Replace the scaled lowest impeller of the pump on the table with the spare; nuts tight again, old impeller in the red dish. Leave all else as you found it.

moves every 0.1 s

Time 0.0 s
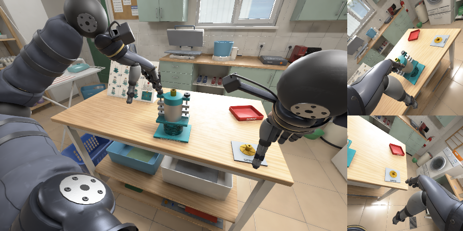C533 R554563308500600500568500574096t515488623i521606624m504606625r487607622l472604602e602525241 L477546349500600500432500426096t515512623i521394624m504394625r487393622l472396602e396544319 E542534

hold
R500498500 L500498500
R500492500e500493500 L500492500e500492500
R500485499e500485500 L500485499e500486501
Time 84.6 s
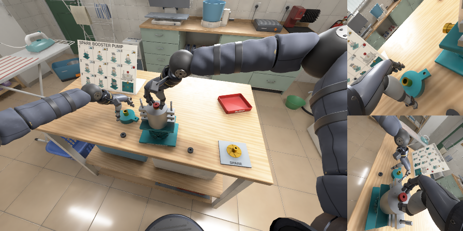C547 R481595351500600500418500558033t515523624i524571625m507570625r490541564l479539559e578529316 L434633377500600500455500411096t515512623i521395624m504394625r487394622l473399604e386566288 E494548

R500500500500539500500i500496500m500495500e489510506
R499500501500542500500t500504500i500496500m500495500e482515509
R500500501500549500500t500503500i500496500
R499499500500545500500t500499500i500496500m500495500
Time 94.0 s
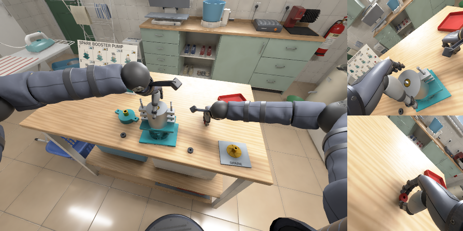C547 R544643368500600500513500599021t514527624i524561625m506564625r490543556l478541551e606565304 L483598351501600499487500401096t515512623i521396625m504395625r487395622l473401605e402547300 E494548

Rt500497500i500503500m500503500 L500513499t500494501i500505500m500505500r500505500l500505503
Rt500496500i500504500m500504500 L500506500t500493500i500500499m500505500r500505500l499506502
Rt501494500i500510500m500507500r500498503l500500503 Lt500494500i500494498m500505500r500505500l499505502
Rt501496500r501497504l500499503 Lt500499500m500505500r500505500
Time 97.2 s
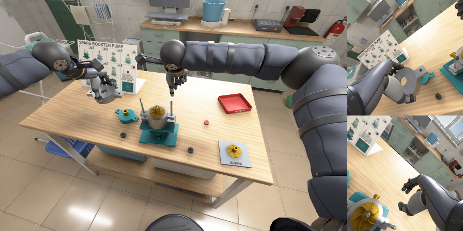C547 R496588365500600500513500599032t515524624i524570625m506571625r490540567l479539560e572539320 L427590362501600499487499401082t516499624i520402626m503402625r487406622l472405607e374548274 E494548

R464483469e470488503 L460531507t498467498m502516500
R470488468e474489501 L462534506
R479496474 L465536506
R488502483 L468538506501499501500
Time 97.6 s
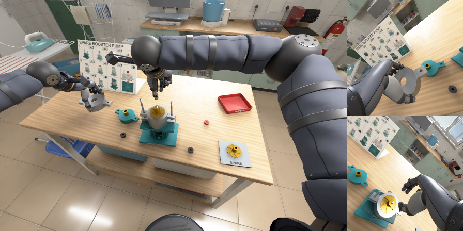C547 R483582353500600500513500599032t515524624i524570625m506571625r490540567l479539560e561534321 L410605365501600499487499401082t514499624i521403626m504402625r487406622l472405607e371554269 E494548

R495503492 L473542505
L477545504
L483545503
L488542502e503513502
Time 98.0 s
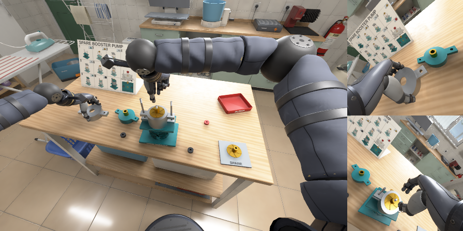C547 R481583351500600500513500599032t515524624i524570625m506571625r490540567l479539560e560535321 L400622366500600500487500401082t514499624i521403626m504402625r487406622l472405607e370562268 E494548

L494532501t501467497m500516499e503508503
L498520500
L501509499
hold
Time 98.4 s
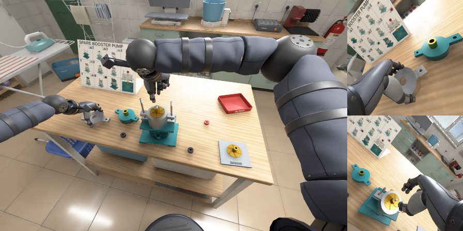C547 R481583351500600500513500599032t515524624i524570625m506571625r490540567l479539560e560535321 L398635367500600500487500401082t514499624i521403626m504402625r487406622l472405607e372565269 E494548

hold
L500499500
Lt502467497
hold
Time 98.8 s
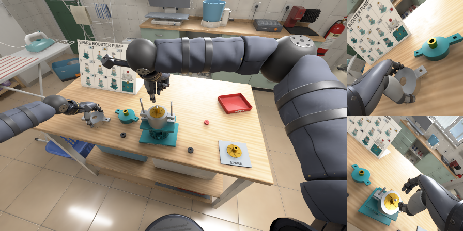C547 R482583351500600500513500599032t515524624i524570625m506571625r490540567l479539560e560535321 L398635367500600500487500401082t515499624i521403626m504402625r487406622l472405607e372565269 E494548

hold
R501500499
L501498499
hold
hold
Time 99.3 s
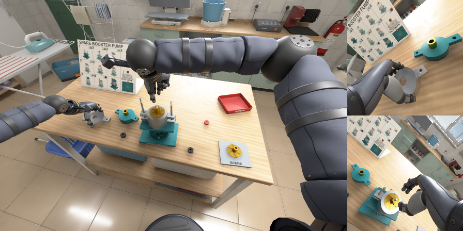C547 R482583351500600500513500599032t515524624i524570625m506571625r490540567l479539560e560535321 L398635367500600500487500401082t516499624i521403626m504402625r487406622l472405607e372565269 E494548

hold
R500508500 L501505500t499471498i500512502m501515499r500503500
R500518500 L501512500t499473499i500510502m501514500
R501529500 L500515500t499475500i500509502r500502500
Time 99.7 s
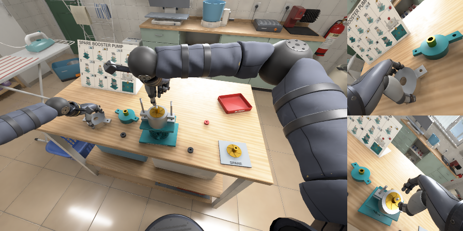C547 R482589351500600500513500599032t515524624i524570625m506571625r490540567l479539560e560537322 L398638367500600500487500401082t516499624i521402626m504402625r487406622l472405607e372566270 E494548

R501535500t500503501i500497501m500495500 L500513500t499481500i499507501m500510500l500501501
R501530500i500496501 L501507499t500493500i500503500m500503500r500501500l500500501
R500520499t500504500i500495500m500495500 Lt501500500i500499500m500499500r500499500l500499500
R500510499t500506500i500493500m500494500 Lt501501500i500497500m500498500r500497500l500498499
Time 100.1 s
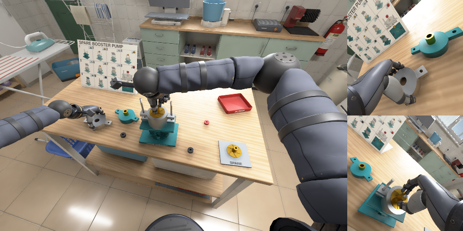C547 R482600351500600500513500599024t515527625i524566626m506566626r490540567l479539560e560544323 L398641367500600500487500401086t515501624i521401626m504401625r487405622l472406607e372567270 E494548

Ri500493500m500495500 Lt501503500i500497499m500497500r500496500l500496498
R500500500t500504500i500494500m500494500 Lt500503500i500498499m500496500r500495500l500495498
Rt500499500i500493500m500494500 Lt500512498i500496499m500493500r500492500l500492496
Rt500502499i500497499m500499499 Lt500512498i500494498m500495500r500492500
